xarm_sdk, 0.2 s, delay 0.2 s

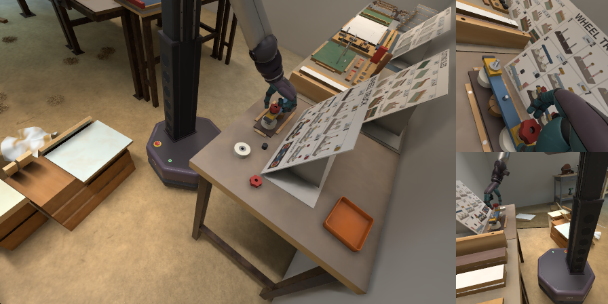R 486 28 923, -2 1 -100, 64 76 0, 50, tips 15 14 124, 24 80 125, 7 79 126, -10 41 66, -21 40 59. Base. Camera 794 -558 1412, -39 49 -78, 62 76 17
arm.set_servo_cartesian([485.8, 27.6, 923.0, -179.8, -1.0, 139.9])
arm.set_gripper_position(443)
arm.move_thumb(15.4, 14.4, 124.1)
arm.move_index(24.0, 79.5, 125.2)
arm.move_middle(6.7, 79.4, 125.6)
arm.move_ring(-10.1, 40.6, 65.6)
arm.move_little(-21.2, 39.7, 59.1)
base.move(0.0, 0.0, 0.0)

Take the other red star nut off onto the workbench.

arm.set_servo_cartesian([487.8, 23.8, 923.7, -179.9, -0.4, 78.6])
arm.set_gripper_position(444)
arm.move_thumb(15.7, 14.1, 124.3)
arm.move_index(23.5, 80.0, 125.2)
arm.move_middle(6.7, 79.2, 125.6)
arm.move_ring(-10.2, 40.6, 65.4)
arm.move_little(-21.3, 38.7, 60.0)
base.move(0.0, 0.1, 0.0)
